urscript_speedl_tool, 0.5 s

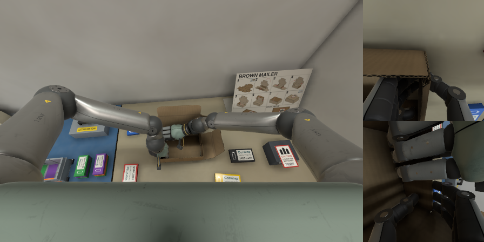R -104 745 324, -82 57 -4, -57 -82 -4, 23, tips 0 -18 145, 23 23 148, 0 22 148, -23 22 148. L -117 782 250, -6 99 12, -100 -6 -4, 6, tips 0 9 146, 23 -15 149, 0 -14 148, -23 -14 148. Base. Head 0 60. Camera 814, 0 87 50, 100 0 0

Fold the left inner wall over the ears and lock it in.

speedl(in_tool([0.000, -0.013, 0.007, 0.00, 0.00, 0.00]), a=5) # right
rq_move(247) # right
set_thumb([0.000, 0.000, 0.000]) # right
set_index([0.000, -0.013, -0.006]) # right
set_middle([0.000, -0.010, -0.006]) # right
set_ring([0.000, -0.010, -0.004]) # right
speedl(in_tool([-0.001, 0.002, 0.001, 0.00, 0.00, 0.00]), a=5) # left
rq_move(255) # left
set_thumb([0.000, 0.000, 0.000]) # left
set_index([0.000, 0.000, 0.000]) # left
set_middle([0.000, 0.000, 0.000]) # left
set_ring([0.000, 0.000, 0.000]) # left
set_base([0.000, 0.000, 0.000])
set_head([0.00, 0.00])
